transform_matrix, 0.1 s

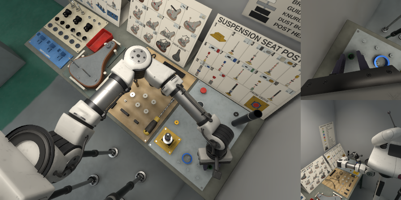R 485 -409 41, -36 -31 -88, -64 77 -1, 35. Base. Camera 423 -232 790, 19 26 -95, 60 -80 -9
matrix: -0.678 -0.642 -0.356 0.485 -0.565 0.766 -0.305 -0.409 0.469 -0.006 -0.883 0.041; gripper: 0.035
base: 0.000 0.000 0.000

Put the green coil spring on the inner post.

matrix: -0.679 -0.643 -0.355 0.485 -0.565 0.766 -0.306 -0.409 0.469 -0.007 -0.883 0.033
